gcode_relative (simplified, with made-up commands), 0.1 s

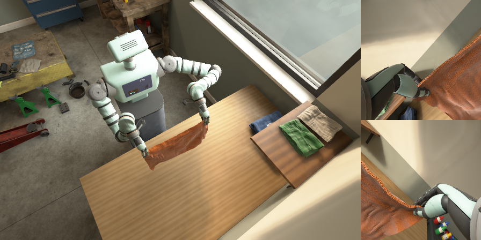R 504 -140 362, 34 2 -94, 94 1 34, 0, tips 11 31 105, 19 43 106, 1 42 107. L 498 238 361, 34 1 -94, -94 -1 -34, 0, tips 13 -29 106, 17 -43 106, 7 -41 106. Base. Camera 869 -167 1342, -41 26 -88, 49 87 3

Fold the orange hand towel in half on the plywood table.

T1 G91 G1 X0.0 Y0.0 Z0.0 A0.0 B0.0 C0.0 S0.5
T2 G91 G1 X-0.1 Y-1.1 Z0.2 A0.0 B0.0 C0.0 S0.0
